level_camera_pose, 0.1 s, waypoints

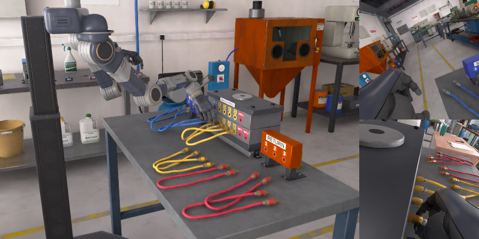R 160 514 1563, 39 92 8, 21 -1 -98, 0, tips 11 40 121, 15 65 125, 7 46 63, -10 43 56, -22 42 51. L -238 339 1989, 42 91 -5, -80 34 -49, 19, tips 15 -23 124, 15 -71 125, 6 -43 74, -10 -40 66, -21 -39 60. Base. Camera 1445, 0 31 95, 100 0 0
R540629641539592508521499402000t500500500i500500500m500500500r500500500l500500500 L440585747542591495420534451019t500500500i500500500m500500500r500500500l500500500 B500500500

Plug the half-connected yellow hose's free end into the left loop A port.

R542627642540591509521500402000t508525487i508463483 L441585748541591495420534451020m500500499
